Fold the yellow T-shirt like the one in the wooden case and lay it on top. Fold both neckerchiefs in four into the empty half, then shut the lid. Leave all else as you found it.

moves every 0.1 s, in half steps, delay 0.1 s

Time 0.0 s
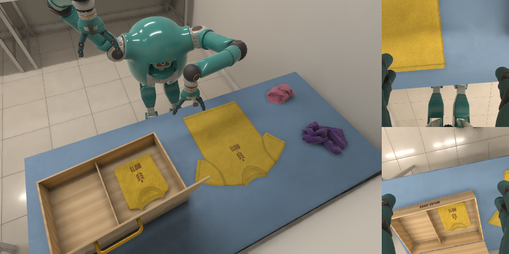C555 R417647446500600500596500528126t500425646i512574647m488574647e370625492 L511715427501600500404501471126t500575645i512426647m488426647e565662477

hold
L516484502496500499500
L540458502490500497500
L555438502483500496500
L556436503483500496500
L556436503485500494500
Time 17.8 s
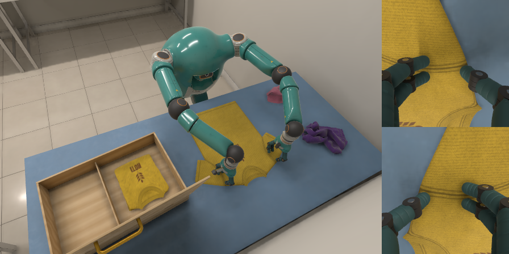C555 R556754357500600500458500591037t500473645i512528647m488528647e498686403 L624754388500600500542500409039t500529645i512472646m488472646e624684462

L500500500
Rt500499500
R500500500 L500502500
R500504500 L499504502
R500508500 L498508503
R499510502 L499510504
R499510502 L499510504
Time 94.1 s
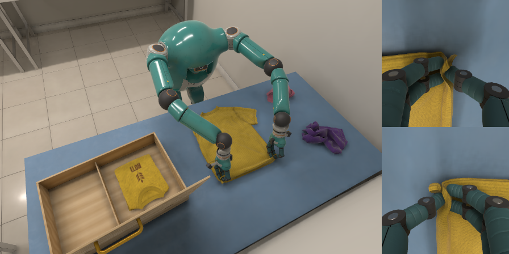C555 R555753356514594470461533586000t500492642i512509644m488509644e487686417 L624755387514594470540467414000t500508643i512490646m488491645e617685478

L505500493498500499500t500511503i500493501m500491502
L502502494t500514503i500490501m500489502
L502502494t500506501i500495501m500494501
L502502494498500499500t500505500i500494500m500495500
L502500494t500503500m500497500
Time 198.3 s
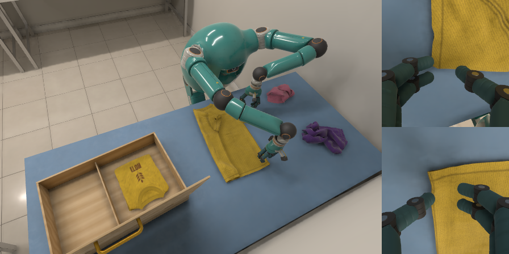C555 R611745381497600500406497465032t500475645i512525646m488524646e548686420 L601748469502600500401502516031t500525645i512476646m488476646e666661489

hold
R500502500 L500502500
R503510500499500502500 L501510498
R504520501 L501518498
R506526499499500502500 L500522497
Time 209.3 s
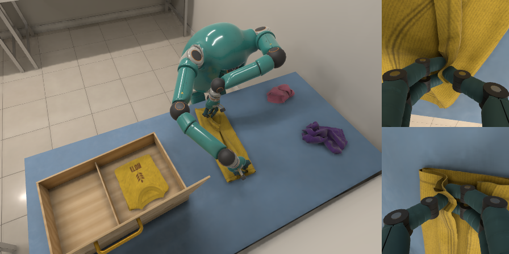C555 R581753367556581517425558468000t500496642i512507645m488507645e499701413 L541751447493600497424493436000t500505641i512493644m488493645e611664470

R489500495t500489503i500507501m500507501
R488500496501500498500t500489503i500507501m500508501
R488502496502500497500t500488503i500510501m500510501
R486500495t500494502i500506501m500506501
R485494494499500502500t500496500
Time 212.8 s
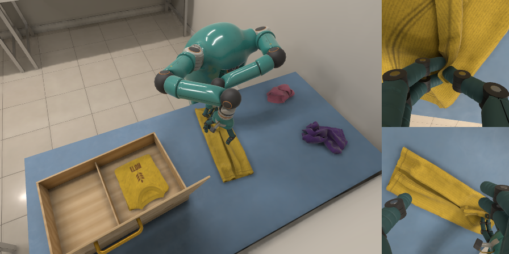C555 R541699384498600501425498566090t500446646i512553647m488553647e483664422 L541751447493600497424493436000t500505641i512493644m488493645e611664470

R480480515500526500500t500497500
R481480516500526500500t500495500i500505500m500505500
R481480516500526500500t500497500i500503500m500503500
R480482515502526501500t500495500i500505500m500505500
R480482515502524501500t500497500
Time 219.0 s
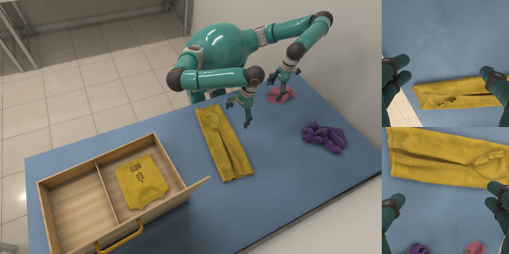C555 R565692405498600502453497588105t500438646i512561647m488561647e498659419 L621698450499600503519503402093t500555646i512445647m488445647e667637509

R522500513 L554480500500474500500m500497500e529516518
R522502513 L554482500500474500500t500505500i500495500m500495500
R520502514 L550484499500476500500
R513498509 L532488500500484500500
Li500499499
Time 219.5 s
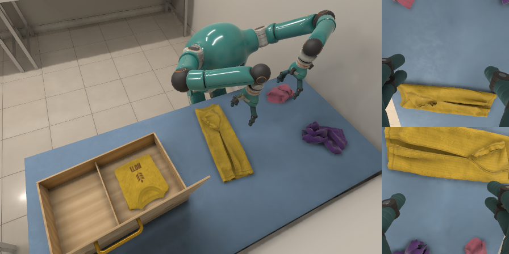C555 R571692409498600502453497588105t500438646i512561647m488561647e502658419 L635693450498600502541503409104t500561646i512440647m488440647e672640514

R500500500
hold
hold
B500497499
B500492497
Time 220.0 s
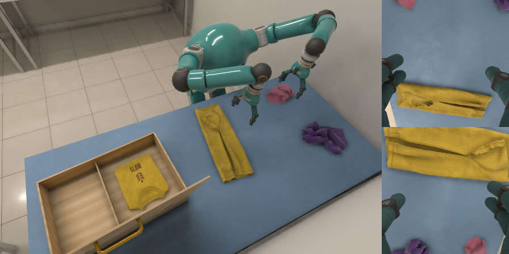C555 R571692409498600502453497588105t500438646i512561647m488561647e502658418 L635692450499600502542503409105t500562646i512439646m488440647e672639513

B499486495
B499481493
B499476491
B499472490
B498469489
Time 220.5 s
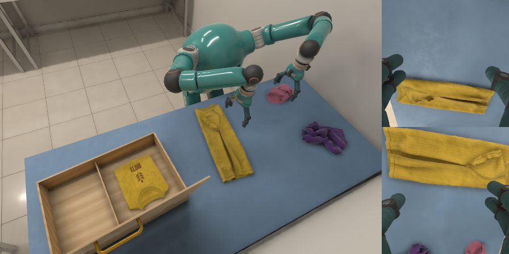C555 R559692405498600502456497590105t500438646i512561647m488561647e488658415 L624692444499600502540503408105t500562646i512439646m488440647e661639505

B498466488
B498464487
B498464487
B499465487
B499466487
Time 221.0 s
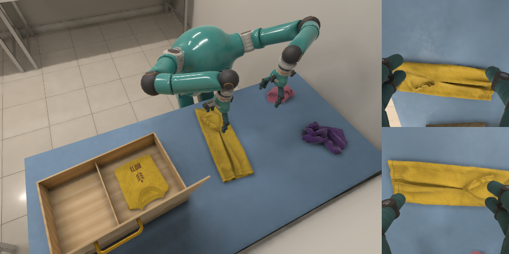C555 R535692397499600502460497592105t500438646i512561647m488561647e465658411 L602692433499600502535503407105t500562646i512439646m488440647e642639492

B498468488
B498471489
B499474491
B499479492
B499484494
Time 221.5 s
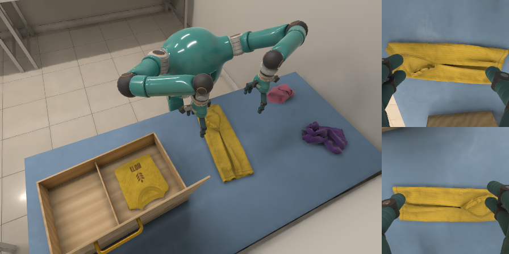C555 R515692391499600502464497593105t500438646i512561647m488561647e446658408 L583692424499600502531503405105t500562646i512439646m488440647e626639483

B500489496
hold
hold
hold
hold
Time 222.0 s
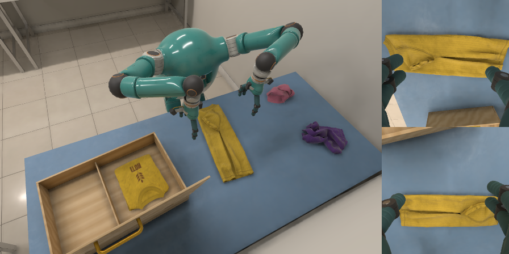C555 R510692390499600503465497593105t500438646i512561647m488561647e443658408 L579692422499600502531503405105t500562646i512439646m488440647e623639481

hold
hold
hold
hold
B502500500
B511502498
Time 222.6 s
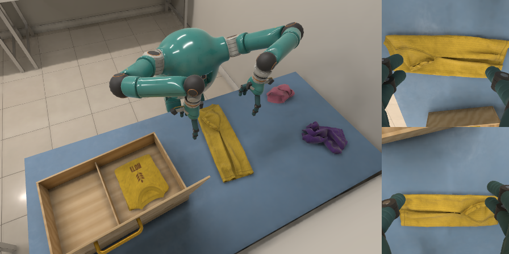C555 R510692390499600502465497593105t500438646i512561647m488561647e443658407 L579692422499600502531503405105t500562646i512439646m488440647e623639481

B523505495
B529506493
B524505495
hold
hold
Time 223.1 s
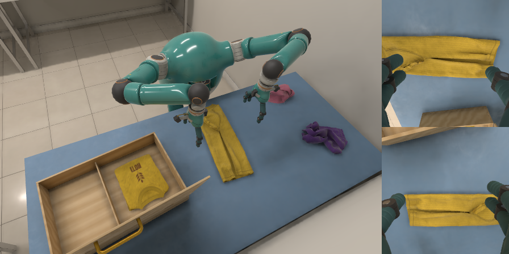C555 R515693379498600503466497594105t500438646i512561647m488561647e447658399 L584693410499600503529503404105t500562646i512439646m488440647e629640469

hold
hold
hold
hold
hold
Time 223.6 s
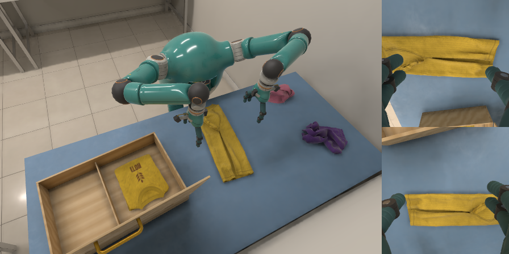C555 R514693380499600503466497594105t500438646i512561647m488561647e447658400 L583693412499600503529503404105t500562646i512439646m488440647e628639470

R513516495t500503500e510494500 L502516484t500498499i500502500m500501499
R530536485t500505500i500499500m500499500e522494496 L506536465t500496500i500504501m500502500
R538544478500502500500t500515501i500490501m500491501 L510546455t500485501i500512501m500511501
R538542478t500503500i500496500m500494500 L507544456t500496500i500505500m500505500
R537542482i500497499m500497499 L506542457i500504500m500504500
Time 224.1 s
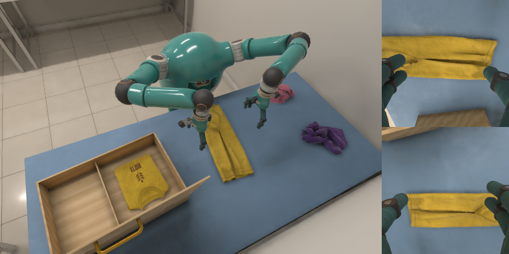C555 R520700377499600503467497594092t500447646i512556648m488556648e453659398 L584700405499600503529503404090t500553646i512446647m488445647e627644464

R536540484t500497499i500498499m500498499 L506542457498498499500t500503499i500503499m500503499
R536540481i500497499m500497499 L507542459t500500499m500504500
R537542480498502499500t500506500i500495500m500496500 L507544459t500497500i500504500m500505500
R537542482t500504500i500495500m500495500 L507542459t500495500i500504500m500505500
R536542484t500507500i500495500m500495500 L507542459t500495500i500506500m500505500
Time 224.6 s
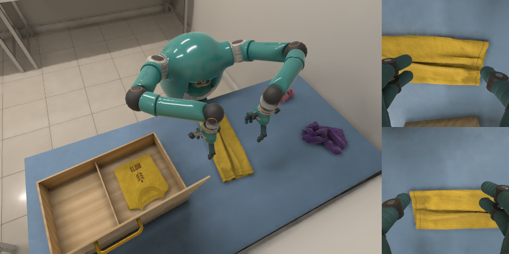C555 R530711372499600502468497595087t500448646i512552646m488552647e462664395 L586712393499600502530503405085t500553645i512451646m488451647e623650456

R537540482t500507500i500495500m500495500 L506542457m500505500
R537540480t500505500i500495500m500495500 L506542457t500493500i500505500m500505500
R536542481500502500500t500506500i500495500m500495500 L507542459500498500500t500497500i500504500m500505500
R536540481t500507500i500495500m500495500 L507542459t500494500i500505500m500505500
R537540482498502499500i500495500m500495500 L507544459t500497500i500505500m500505500
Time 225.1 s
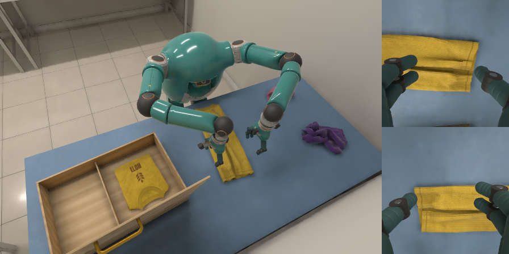C555 R540722367499600503469497595071t500456646i512544646m488544647e473670393 L588723382499600503531503405071t500546645i512458646m488458647e618659447

R534540483i500495500m500495500 L506542460t500493500i500507500m500506500
R529538484500500500500t500504500i500495500m500495500 L502540470500500500500t500497500i500503500m500503500
R524536487502500501500t500505500i500495500m500495500 L500536480502500501500t500495500i500504500m500505500
R521534491502500501500i500495500m500495500 L499536487t500495500i500503500
R523534489503500500500t500504499i500497500m500497500 L498534486502500501500t500495500i500505500m500505500
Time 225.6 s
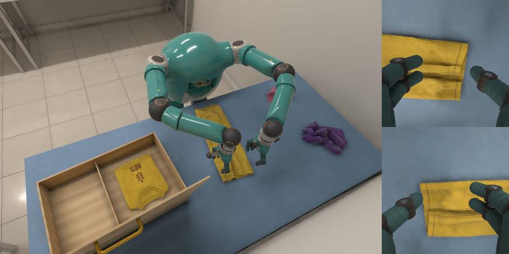C555 R549733363499600504469496595057t500464646i512537646m488537647e483676393 L588734374499600504531504405058t500539645i512464646m488464647e613667442

R521534488503500500500t500514497i500489499m500489499 L498536486503500500500t500495500m500503500
R521536488502500501500t500504500i500495500m500495500 L498536486504500501500t500495499i500504499m500504499
R521534488502500501500i500499500m500499500 L499536487t500485497i500511498m500512498
R520534490503500502500t500504500i500496500m500496500 L498536486502500501500t500495500i500504500m500504500
R520534490t500500501i500497500m500497500 L498536486502500501500
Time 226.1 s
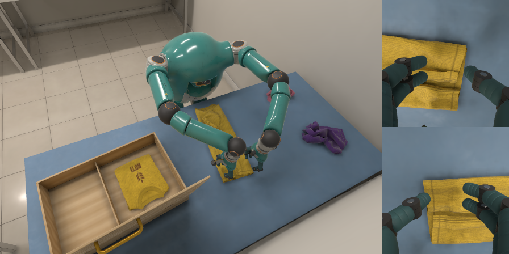C555 R555742360498600507469493595043t500471645i512531646m488531646e492682394 L588744370498600507530507405037t500527644i512473645m488473646e608675437

R520532490503500500500t500505499i500496499m500496499 L499532487504500501500
R513518492t500498500i500499500m500499500 L499520492
R504506498500500500500t500498500 L498506496500500500500
L500500500
hold
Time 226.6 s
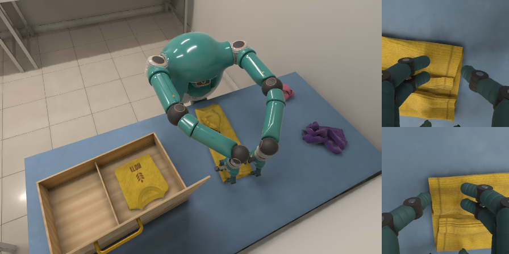C555 R558747358497600509470491595038t500472645i512527646m488527646e498686396 L588749368497600509530509405039t500529645i512473646m488473646e605679435

R500502500
R501510506 L502510501
R500518510 L500518503498500499500
R500522510498500499500 L499524504
R500522510 L499522504497500500500
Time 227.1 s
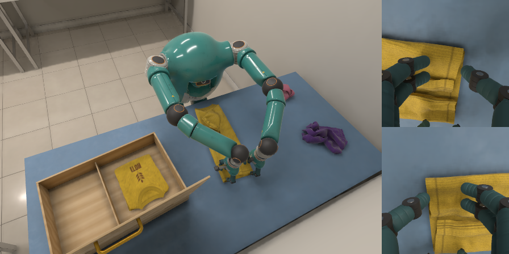C555 R558750360497600508470491595039t500471645i512527646m488527646e496687395 L588752369498600508530508405039t500529645i512473646m488473646e606680436

R500520507 L500520503
R500518503 L502516501
R500518500 L500516500
R498516499 L500516500e495504497
Le495500497
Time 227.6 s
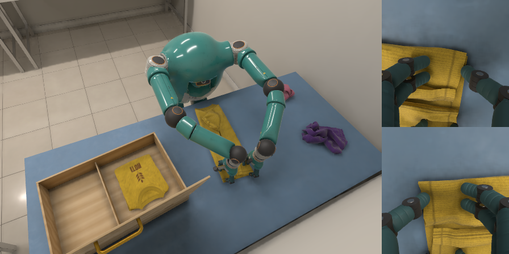C555 R558755361498600507470492595039t500472645i512527646m488527646e495689395 L588757369497600507530507405039t500529645i512473646m488473646e607682436

R500508500t500499501
L500504500
hold
Rt500498501 Lt500501501i500500501
Rt500497501
Rt500499501
R498508503t500505499i500496499m500496499 L499504502t500493499i500506499m500506499
Rt500513497i500490498m500490498 L498504503t500485496i500511497m500512498
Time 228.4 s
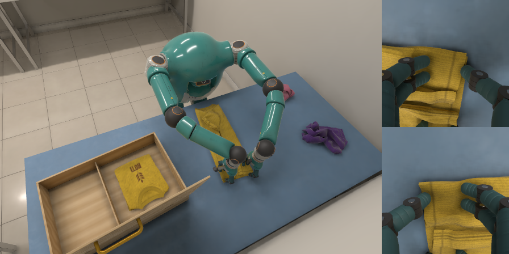C555 R558755361498600507470493595037t500473645i512527646m488527646e495689395 L588757369497600507530507405037t500527645i512473647m488473646e607681436

R498508506t500522492i500483495m500483495 L499504504t500477492i500518495m500518495
R498506506t500525489i500479493m500479493 L499502504t500478491i500518494m500518494
R498502506500500500500t500518493i500484495m500484495 L499500504t500488496i500513497m500512497
R498500503t500507499i500492499m500492499 L498500503t500497501i500506500m500505500
R498500503t500502501i500496500m500495500 L498500503t500501502i500502501m500502501
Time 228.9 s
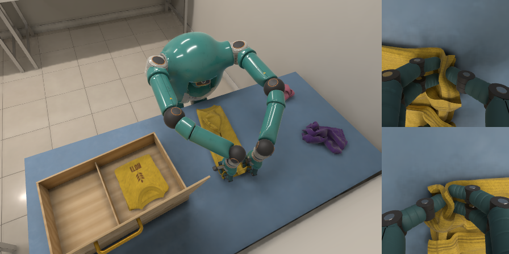C555 R557756362498600507469493595002t500493639i512511643m488512643e494689394 L587758370497600507530507405004t500509641i512487644m488488644e608681436

R498502503t500501502i500498501m500497501 L499502504t500501502
R499502504t500500502i500499501m500498501 L499502504t500502502i500501501m500501501
R499502504 L499502504i500500501m500500501
R499504504 L499504504
R499506504t500502500i500497500m500497500 L499504504t500499500i500501500m500502500
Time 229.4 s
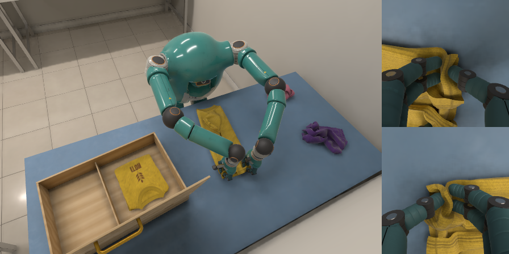C555 R557755363498600507469493595004t500491642i512511645m488512645e493689394 L587757372497600507530507405007t500512643i512488645m488488645e609680437

R497506505 L499504504t500495499i500504499m500505499
R498506506t500505499i500495499m500495499 L499506504t500491497i500507498m500507498
R498506506t500511495i500490496m500490496 L498506503t500485493i500512495m500512495
Rt500515493i500487495m500487495 L499506504t500481490i500516493m500515493
R498508503t500518490i500484493m500484493 L499506504t500479488i500517492m500517492
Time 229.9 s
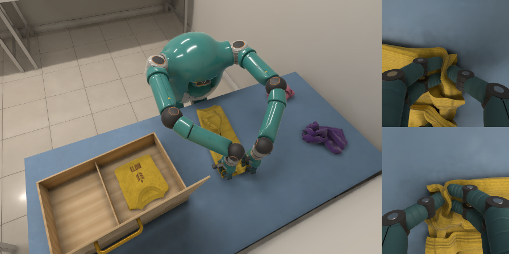C555 R557755364498600507469493595001t500492643i512509645m488510645e491689394 L586758373497600507530507405002t500510643i512490645m488491645e610679437

R498508506t500520489i500483492m500482492 L499506504t500478488i500518492m500518492
Rt500522487i500482491m500481491 L499506504t500477487i500519491m500518491
R498508503 L499506504t500477486m500518491
R498508503t500523487
hold
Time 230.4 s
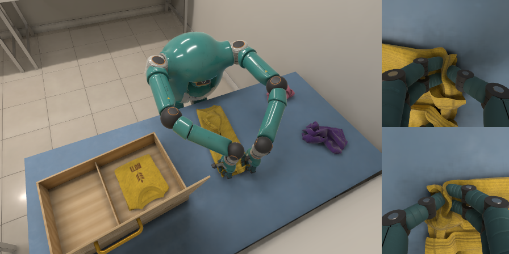C555 R557756365499600507469493595000t500492643i512508645m488510645e491689394 L586758373497600507530507405001t500509643i512490645m488491645e611679438

Ri500482491
Rm500481491
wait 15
R498496503499500502500 L499494504498500499500
R498482506496500499500 L497480508495500497500
R498472506494500498500m500480490 L497470508494500498500
R498468506494500498500t500523486 L497466508494500498500
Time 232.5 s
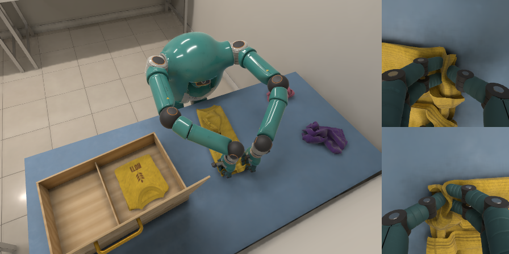C555 R556753366499600504469495595000t500493643i512508645m488510645e488686393 L586755374499600504530504405001t500509643i512491645m488491645e613675439

R498468506494500498500 L498468506494500498500
R498468506494500498500 L497468508494498498500
R496464512494500498500e481470499 L495464514494500498500
R493460520494500498500e478466499 L493460520494500498500
R491458523494500498500e476468500 L493460524494500498500
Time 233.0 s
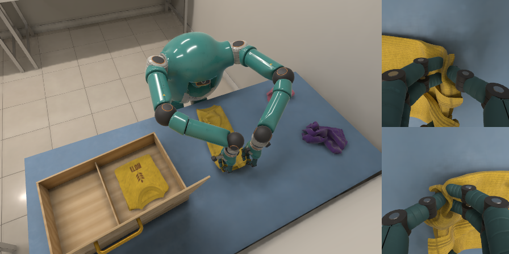C555 R555744368501600498469502595000t500493643i512508645m488509645e484679392 L585745377500600498530498405001t500509643i512491645m488491645e617667443

R493460524494500498500 L494458523494500498500
R493462524496500499500 L493462524494500498500t500476486
R494458523494500498500 L492458521494500498500
R494460523494500498500 L491460523496500499500
R491460523494500498500 L491462526496500499500
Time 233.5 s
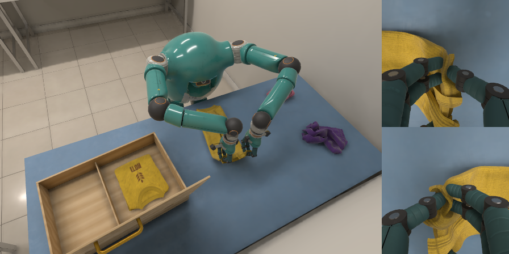C555 R553732375502600492469508595000t500493643i512508645m488509645e478671393 L583734383502600492530492405001t500509643i512491645m488491645e621658450

R492464529495500497500 L491466530494500498500m500519491e509464526
R490470535495500497500 L490468535495500497500
R487472540496500499500i500482491 L488472538495500497500
R487472540496500499500 L487472540494500498500
R489472539494500498500 L487472540494500498500
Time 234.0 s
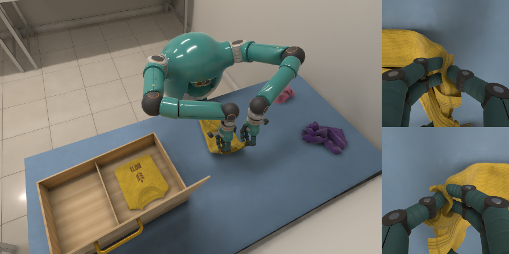C555 R550723383504599487470514594000t500493643i512508645m488509645e473665394 L580725392505599487530486406001t500510643i512491645m488492645e624649457

R488472538494500498500 L488472538494500498500
R488472538494500498500 L488472538494500498500
R489474536496500499500 L489474536496500499500
R494484523 L494484523
R498496506500500500500e499488504 L497496508
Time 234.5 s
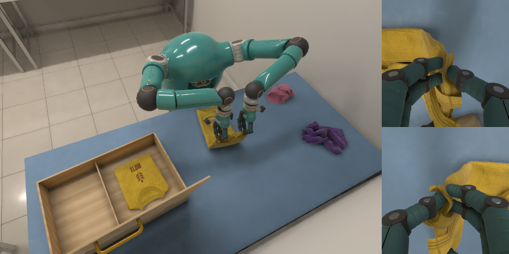C555 R547716393506598481470520593000t500493643i512508645m488509645e470660395 L577718402506598481530480407001t500510643i512491645m488492645e626644463

Re498490503 L500500500500500500500
R500500500
hold
L500502500
B498500500
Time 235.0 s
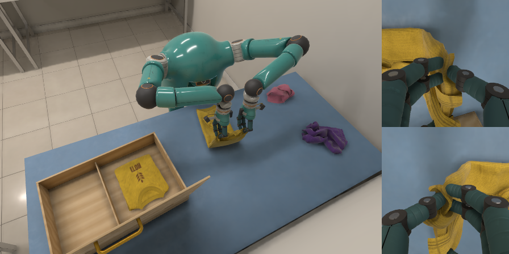C555 R547716393506598481470520593000t500493643i512508645m488509645e469659396 L577718402506598481530480407001t500510643i512491645m488492645e626644463

B490500499
B476501499
R498498506498500499500 L498496506498500499500 B461501498
B450502497
B445502497
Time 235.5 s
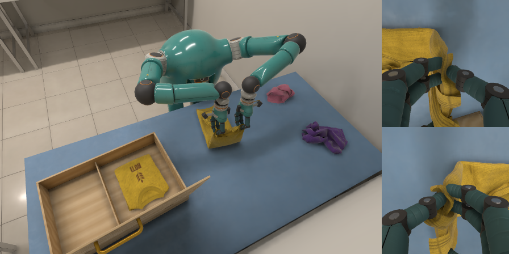C555 R543716404506598481470520593000t500493643i512508645m488509645e464659411 L573718413506598481529480406001t500510643i512491645m488492645e621644477

B446502497
B454501497
R500500497 B466501498
B482501499
hold
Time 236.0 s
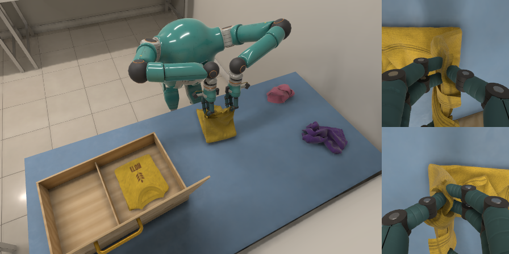C555 R534715429506598481471520594000t500493643i512508645m488509645e456659432 L564717437506598480528479406001t500510643i512491645m488492645e614644497

hold
hold
hold
hold
hold
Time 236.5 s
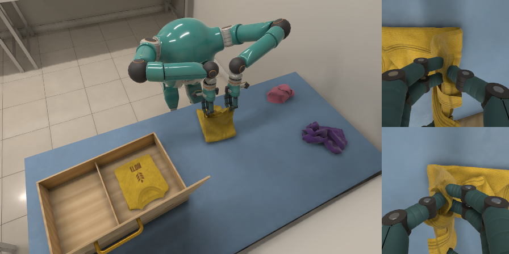C555 R534716428506598481471520594000t500493643i512508645m488509645e456659431 L564718436506598481528480406001t500510643i512491645m488492645e615644497

hold
hold
hold
hold
hold
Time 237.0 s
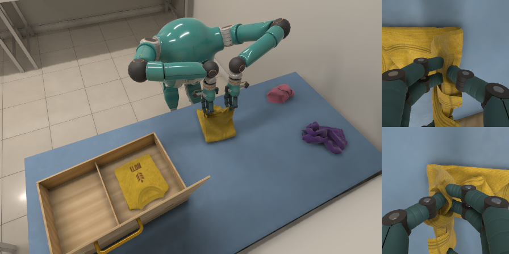C555 R534716428506598481471520594000t500493643i512508645m488509645e456659432 L564718436506598481528480406001t500510643i512491645m488492645e615644497

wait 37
R497508515 L497508515
R495518528 L493518530
R494522535 L494522535500498500500
R494522535500498500500 L494522535
R494522533 L493522534
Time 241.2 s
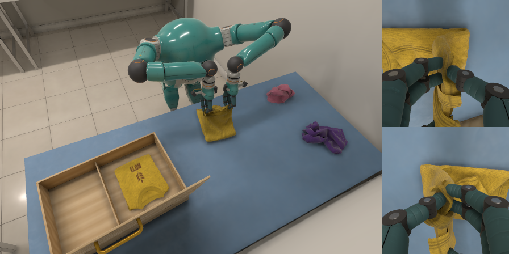C555 R533719434506598481471520594000t500493643i512508645m488509645e456660431 L563721442506598481529480406001t500510643i512491645m488492645e616644498

R494522533 L493522534500498500500
R494522535 L494522535
R494522535 L494524535
R495526531 L493528530
R494532525500498500500 L494532525498500499500e498500496
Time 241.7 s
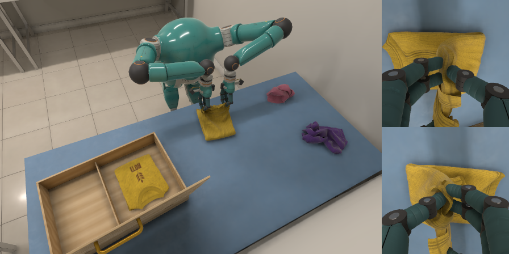C555 R532726443506598481470520593000t500493643i512508645m488509645e458662431 L561728452506598481530480407001t500510643i512491645m488492645e618645499

R495534524498498499500 L495534524e496500495
R495534524497500498500 L495534524497500500500
R494534525496500499500 L497536525496500499500
R497534525 L497534525
R497534525498500499500e520510500 L495534524498500499500
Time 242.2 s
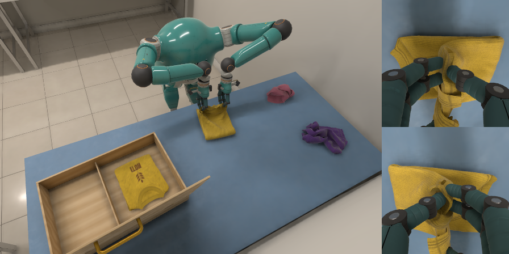C555 R531735450507597478470523592000t500493643i512508645m488509645e461666430 L560737458507597478530477407001t500510643i512491645m488492645e617646497

R495534524497500498500e517506500 L495534521497500498500
R496532519e514512498 L497534518
R495532514497500500500 L500534514497500500500
R497530510 L497530510496500499500
R497532510498500499500i500482491 L497532510
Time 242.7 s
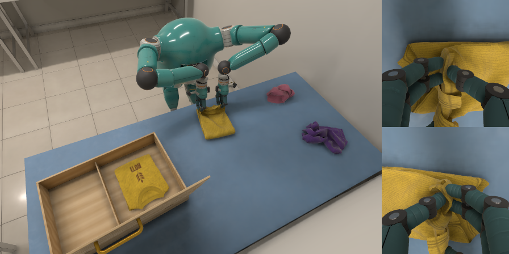C555 R530744455508597476470526592000t500493643i512508645m488509645e465669429 L559746463507597475530474408001t500510643i512491645m488492645e616651493

R497532510497500498500 L497532510498500499500e491514481
R499528512 L497528510
R500518507 L500516507497500500500
L502506501
hold
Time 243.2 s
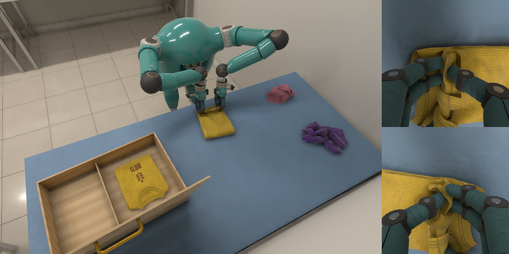C555 R529751457509596474470527592000t500493643i512508645m488509645e467673428 L559752466508596474529472408001t500510643i512491645m488492645e615654490

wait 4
L501500498
hold
hold
hold
R498500503504500501500t500519489i500485493m500483492 L499500504504500501500t500478487i500517492m500517492
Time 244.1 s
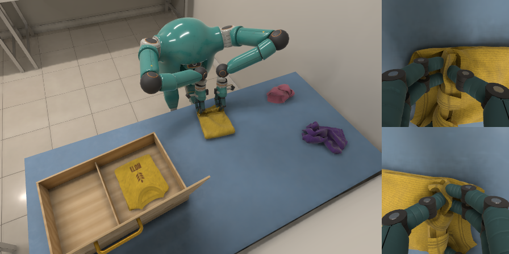C555 R529751457509596474470527592000t500493643i512508645m488509645e467673428 L559752465508596474529472408001t500510643i512491645m488492645e615654490

R498500506509500504500t500517491i500486494m500485494 L498500506510500503500t500481490i500515494m500514494
R497500508512500504500t500512494i500490496m500489496 L498500506512500504500t500485493i500511496m500510496
R497500508512500504500t500501500i500499500m500498500 L497500508512500504500t500487494i500509496m500509496
R497500508509500504500t500493502i500506501m500504501 L496500509510500503500t500491497i500506498m500506498
R497500508509500504500t500491502i500508501m500507501 L497500508510500503500t500501500i500498500m500498500
